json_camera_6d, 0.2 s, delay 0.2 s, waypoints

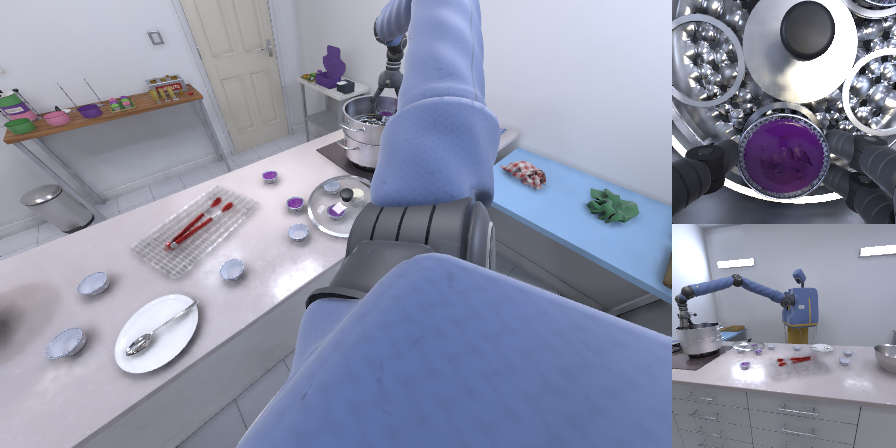R 239 -532 1069, 1 66 75, -91 -31 29, 66, tips 0 -47 176, 15 41 178, -15 42 178. Base. Head -62 48. Camera 664, 0 -66 -75
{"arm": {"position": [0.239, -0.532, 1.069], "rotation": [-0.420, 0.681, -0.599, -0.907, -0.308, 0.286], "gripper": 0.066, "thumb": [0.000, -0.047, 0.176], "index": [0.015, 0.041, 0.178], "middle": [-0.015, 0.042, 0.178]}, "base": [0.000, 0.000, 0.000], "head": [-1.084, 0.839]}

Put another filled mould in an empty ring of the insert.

{"arm": {"position": [0.239, -0.518, 1.084], "rotation": [-0.428, 0.687, -0.588, -0.904, -0.314, 0.291], "gripper": 0.051, "thumb": [0.000, -0.039, 0.176], "index": [0.015, 0.035, 0.177], "middle": [-0.015, 0.035, 0.177]}, "base": [0.000, 0.000, 0.000], "head": [-1.066, 0.839]}
